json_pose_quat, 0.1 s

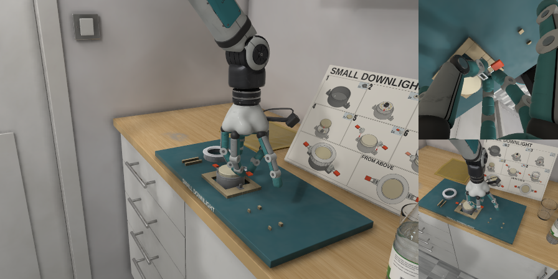R 647 120 81, 0 -5 -100, -100 0 0, 11, tips 0 -14 146, 91 -30 145, 8 10 147, -9 12 147, -100 -32 140. Camera 305 -540 426, 34 87 -35, 93 -36 1
{"arm": {"position": [0.647, 0.120, 0.081], "rotation": [0.017, 0.705, -0.708, 0.018], "gripper": 0.011, "thumb": [0.000, -0.014, 0.146], "index": [0.091, -0.030, 0.145], "middle": [0.008, 0.010, 0.147], "ring": [-0.009, 0.012, 0.147], "little": [-0.100, -0.032, 0.140]}}

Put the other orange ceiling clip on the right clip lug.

{"arm": {"position": [0.646, 0.122, 0.069], "rotation": [0.015, 0.732, -0.681, 0.019], "gripper": 0.000, "thumb": [0.000, -0.007, 0.143], "middle": [0.007, 0.006, 0.144], "ring": [-0.006, 0.005, 0.143]}}
